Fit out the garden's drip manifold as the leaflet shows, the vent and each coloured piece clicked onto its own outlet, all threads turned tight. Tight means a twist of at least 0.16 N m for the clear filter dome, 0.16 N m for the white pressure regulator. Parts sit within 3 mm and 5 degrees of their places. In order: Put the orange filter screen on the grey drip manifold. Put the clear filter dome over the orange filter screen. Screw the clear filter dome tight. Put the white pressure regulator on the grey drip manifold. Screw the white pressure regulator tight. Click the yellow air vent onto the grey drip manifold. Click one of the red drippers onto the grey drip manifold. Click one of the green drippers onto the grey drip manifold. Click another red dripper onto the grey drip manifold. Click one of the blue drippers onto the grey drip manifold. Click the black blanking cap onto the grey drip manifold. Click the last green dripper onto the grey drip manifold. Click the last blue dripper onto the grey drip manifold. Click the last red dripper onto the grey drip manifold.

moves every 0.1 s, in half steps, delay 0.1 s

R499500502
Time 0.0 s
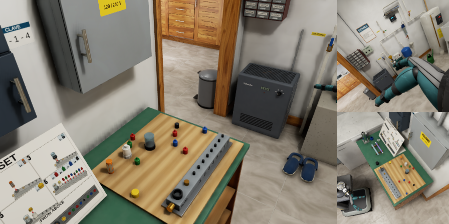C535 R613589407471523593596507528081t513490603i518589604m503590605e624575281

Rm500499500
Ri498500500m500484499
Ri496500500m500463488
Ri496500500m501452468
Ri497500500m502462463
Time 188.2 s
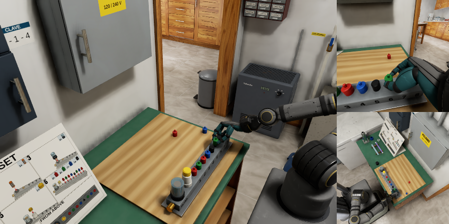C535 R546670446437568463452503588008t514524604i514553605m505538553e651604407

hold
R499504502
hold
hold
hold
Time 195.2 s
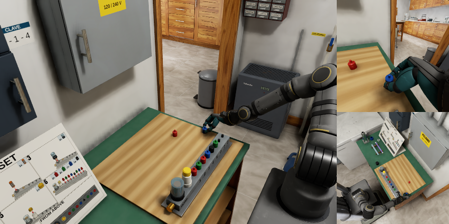C535 R540683480435574485481504598010t513524604i513555605m505536562e623596426

Rt500506498i501493498m500500499
Rt501511496i502489496m500500497
hold
R500496500t501511497i502489497m500500497
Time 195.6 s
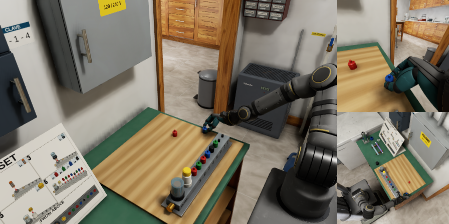C535 R540683480435574485481504598008t513525604i513554605m505536561e623596426

R501482498m500500497
R504464491500498500500
R512452468500494500500m500500497
R523448442500488500500
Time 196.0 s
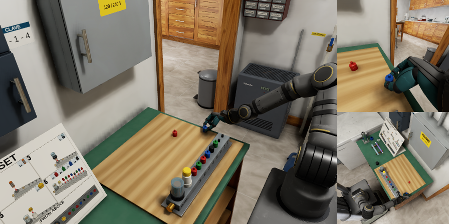C535 R540680479435574485481504598007t513525604i514553605m505536557e624594424

R531448420500484500500
R536452409500482500500m500500498
R535458411500482500500
R530466417500484500500
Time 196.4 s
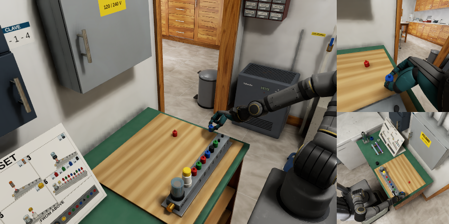C535 R546670466436574480473503596007t513525604i514553605m505536555e634589413

R522482440499488502500m500501499
R513500460499490502500
R505506483
hold
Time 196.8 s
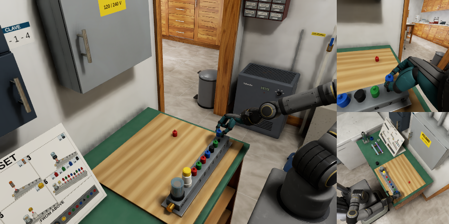C535 R551666453438574475466503594008t513525604i514553605m505537554e644590403

hold
hold
R500508500
R500516500
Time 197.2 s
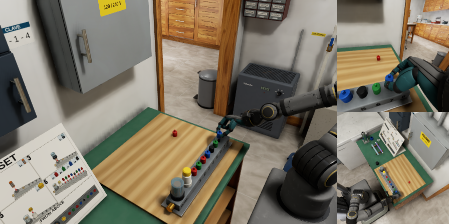C535 R551667453438574474464503593008t513525604i514553605m505537553e645592403

R500518500
R499516502
R499514502
R499514502
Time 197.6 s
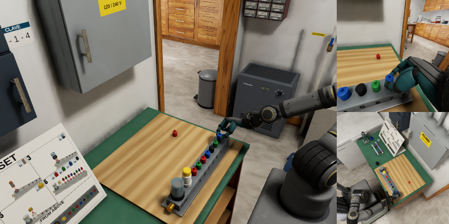C535 R551670453438574474464503593008t513525604i514553605m505537553e645592404

hold
hold
hold
R498506499t503514496i502485495
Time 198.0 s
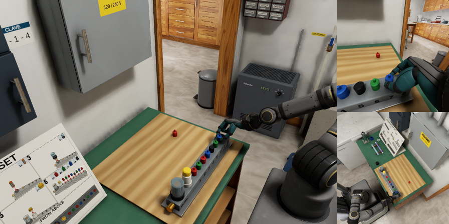C535 R551671453438574474464503593008t513525604i514553605m505537553e645593406

R498512499t504524491i504476489
R500516500t505532485i506469483
R499516502i506469483
R500520500t503532484i507469483
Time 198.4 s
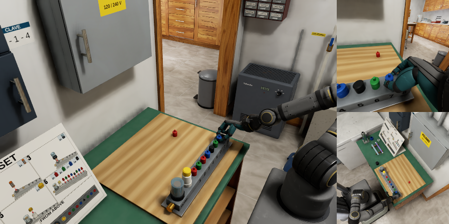C535 R551673453438574474464503593007t515526604i513552605m505537553e644593407

R498522499m500501499
Rt499532484
hold
R494506498
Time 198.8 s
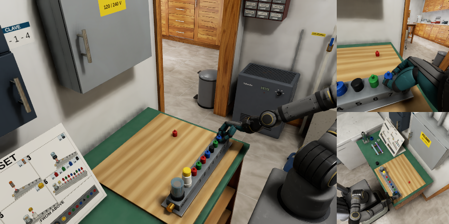C535 R552674453438574474464502593006t519526604i513552604m505538553e644594408

R496496499
R496488499
R496486499t500532484i506470484
R496486499
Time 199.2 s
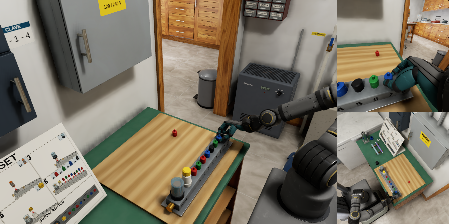C535 R551674453438574474464503593007t516526604i513552605m505538552e644593407

hold
hold
Rt505531484i507468482
hold
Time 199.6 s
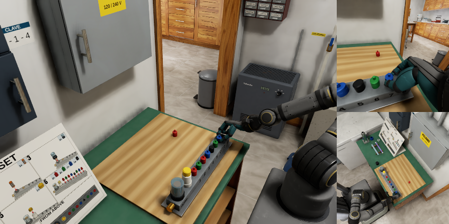C535 R551673452439574474464504593006t514527604i513553605m505538552e644593406

Rt504524490i505474488
R497492501t501509497i502491497
R497494501t500499500i500501500
Rt500499500i500501500
Rt500498500i500501500
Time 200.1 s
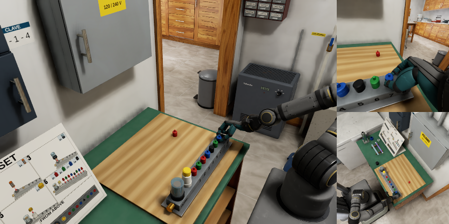C535 R551673452438574474464504593008t514526604i513555605m505538552e644593406

Rt500498500i500502500
Rt500494500i500505500m500500501
Rt500493500i500506500m500499505
Ri500504500
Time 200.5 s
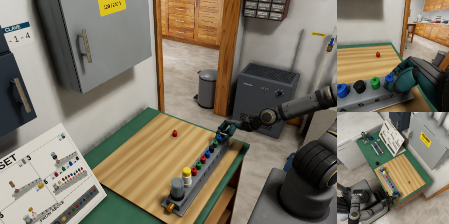C535 R551673452438574474464503593014t513521604i512559605m505538553e644593406

Rt499497500m500500505
R499494502m500500505
R499480502
R494460504m500499503
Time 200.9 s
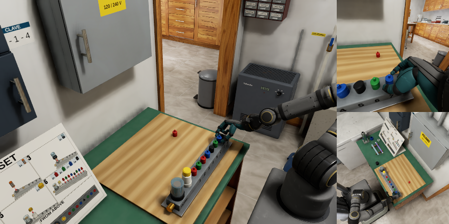C535 R551672453438574474464503593020t513517604i512561605m505537559e644593406

R486440509500502500500m500500502
R470434522500504500500
R446456539499506502500m500500501
R426486552499506504500
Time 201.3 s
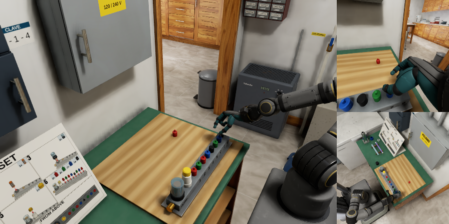C535 R548661455438574475466503594020t513517604i512562605m505537562e643589403

R416518560499508504500
R416536560499508502500
R419546558499510502500
R422546557501510503500
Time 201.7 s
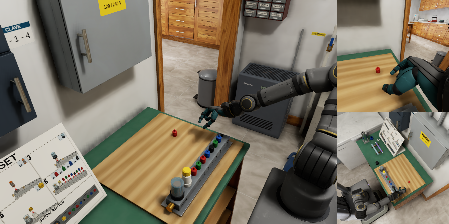C535 R533665466435573476470504595020t513517604i512562605m505537562e628587415

R428544553502510501500
R437538546502508501500
R452530535e434514526
R469520524500504500500e456510515
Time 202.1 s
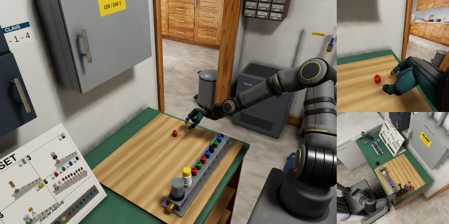C535 R519672476433572480475504597020t513517604i512562605m505537562e612590425

R485512511
hold
hold
hold
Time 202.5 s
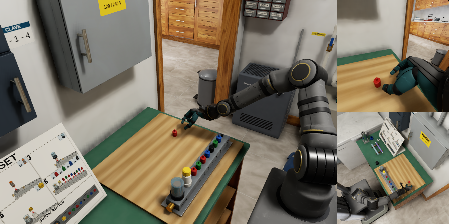C535 R516674478433572480476504597020t513517604i512562605m505537562e606592427

hold
hold
hold
R502498501
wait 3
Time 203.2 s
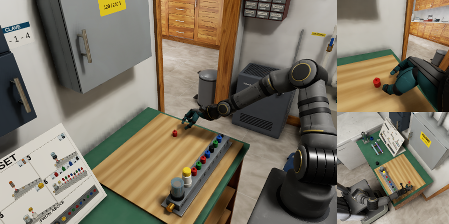C535 R517674478433572481476504597020t513517604i512562605m505537562e606592427

R486506497
R472514493
R461522491
R458524492
R464524492
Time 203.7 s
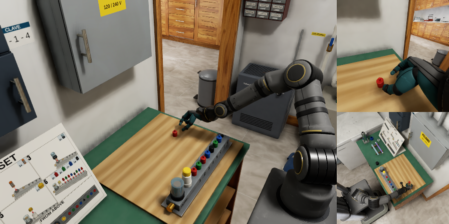C535 R513676477433572480476504597020t513517604i512562605m505537562e601592428

R472524493
R483524495
R486520497
R492514499
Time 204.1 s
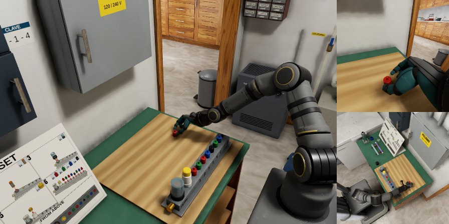C535 R507681475433572480476504597020t513517604i512562605m505537562e595595429

R496506499
hold
hold
hold
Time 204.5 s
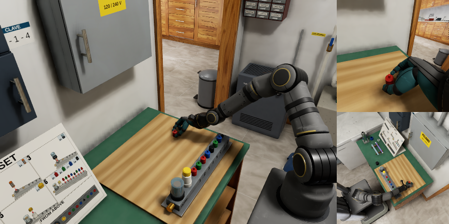C535 R506683475433572481476504597020t513517604i512562605m505537562e593596430

Rt500502500i500496500
Rt500504501i500494500
hold
Rt500504500i500494500
Rt500506500i500494500
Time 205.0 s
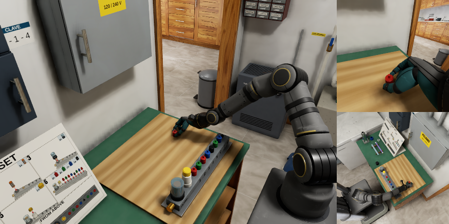C535 R506683475433572481476504597014t513520605i513556606m506537562e593596430

Rt500506500i501494500
Rt500505500i501494500
Rt500504498i501495498
Rt501508497i502490496m500500498
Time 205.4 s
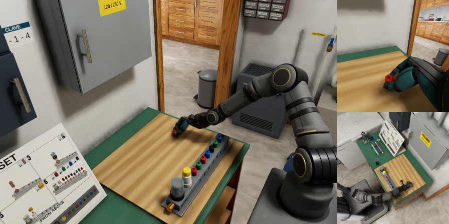C535 R506683475433572481476504597009t513523605i513553606m506537562e593596430

Rt501512496i502487495m500500497
R500496500
R504482500t501513496m500500497
R512466496m500500497
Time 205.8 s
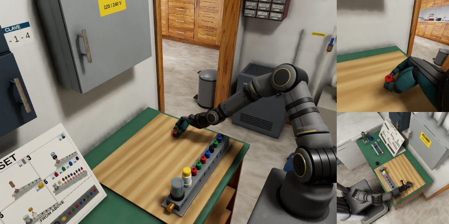C535 R506682475433572481476504597008t513523604i513551605m506537560e593596429

R537456489
R564456480
R587462474500498500500m500500497
R600470469
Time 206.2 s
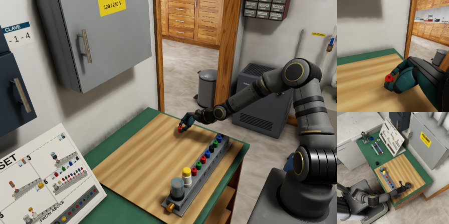C535 R514675473433572481476504597008t513524604i513552605m506537557e600590426

R608474467500496500500
R608474467t502512497m500500498
R608474467499496502500
R605476468
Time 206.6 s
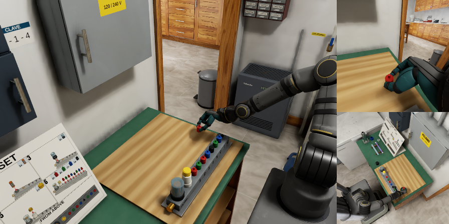C535 R534670467434572480475503597008t513524604i513552605m506537554e619585418

R600476470499496502500
R587480474
R566492481
R541506488
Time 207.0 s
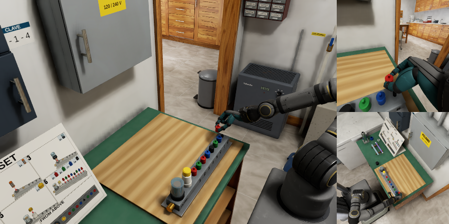C535 R552666461433572479473503596008t513524604i513552605m506537553e642591406

R517510496
hold
R500502500
hold
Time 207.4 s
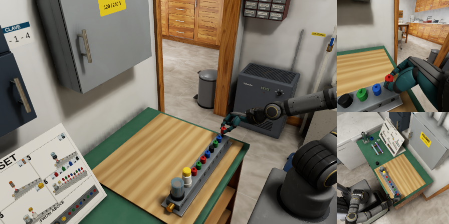C535 R556667460433572479473503596008t513524604i513552605m506537553e648595402

hold
R497506503
R496514505
R496518505
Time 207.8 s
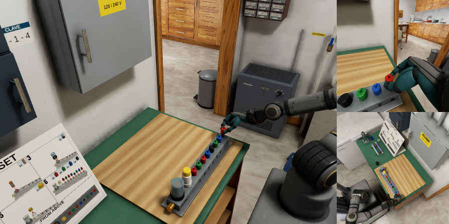C535 R556668460433571479473503596008t513524604i513552605m506537553e649595403

R499516504
R499514502
R500512500
R498508499
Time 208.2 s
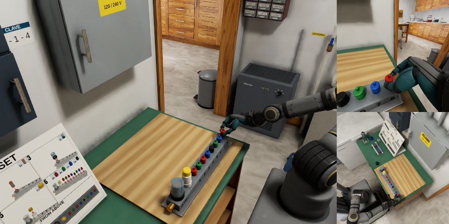C535 R556671460433571479473503596008t513524604i513552605m506537553e648596405

hold
hold
R499500502
hold
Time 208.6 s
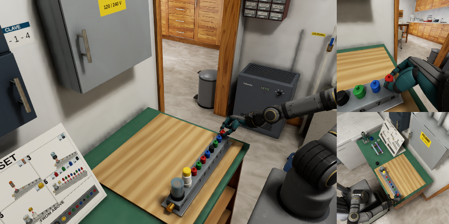C535 R556672460433571479473503596008t513524604i513552605m506537553e647596405

Rt501515495i502485494m500501500
R500506500t502526490i504475488
R500512500t504533484i507468482
R497516501t504533484
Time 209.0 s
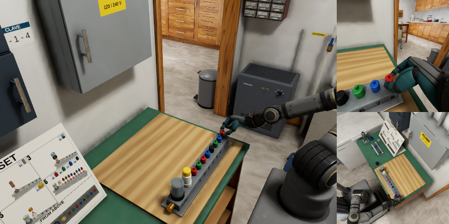C535 R556672460433571479473503596008t513524604i514551605m506538553e647596406

R497516501t504533484i506468481
R499520502
R500522500m500500499
hold
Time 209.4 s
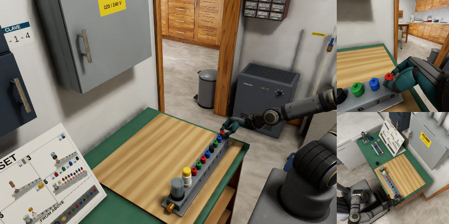C535 R556674460433571479473503596007t517525604i514550605m506538553e647597407

R498514499
R498506499
R498498499
R498490499
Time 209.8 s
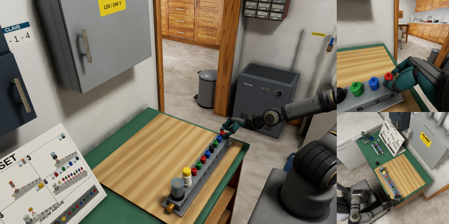C535 R556674460433571479473502596007t517525604i514550604m506538552e647597407

R498486499
R500486500
hold
R499490502
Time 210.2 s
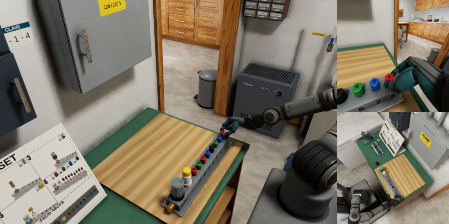C535 R556673460434572479473504596007t514525604i513551605m506538552e647596406

hold
hold
hold
Rt503525490i505475488
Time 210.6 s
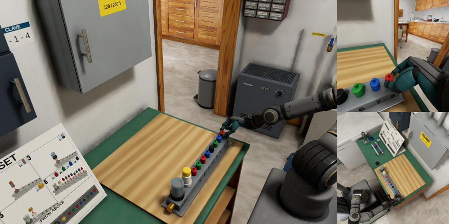C535 R555673460434572479473504596007t514525604i513551605m506538552e647596406

R502494501t501509497i502491497
Rt500499500i500501500
R500494500t500499500
Rt500499500i500501500
